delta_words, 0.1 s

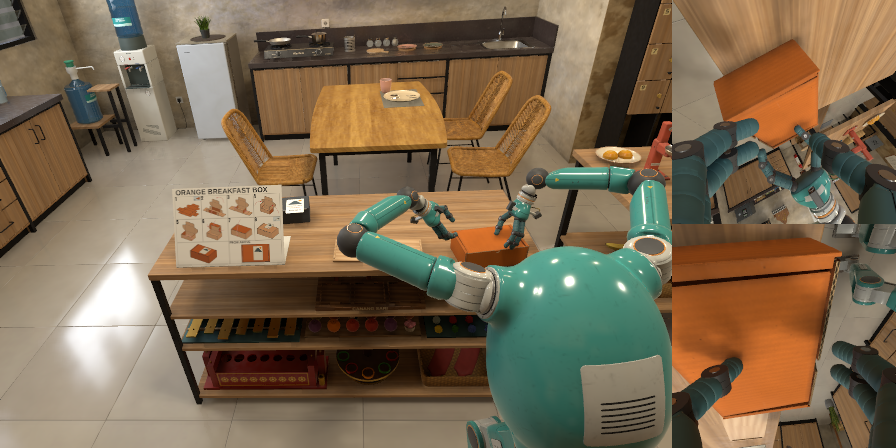R 543 912 1281, -40 91 -14, 12 -10 -99, 80, tips 0 -46 146, 12 51 147, -12 51 147. L 356 858 1283, 71 67 22, 15 -46 88, 45, tips 0 31 145, 12 -30 147, -12 -30 146. Base. Camera 1813, -3 54 84, 100 6 0

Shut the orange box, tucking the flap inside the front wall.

R right 2 down 5 away 21 tipnear 1 open 3t500498500i500500500m500501500 L away 1 open 1t500500500i500500500m500500500 B500500500
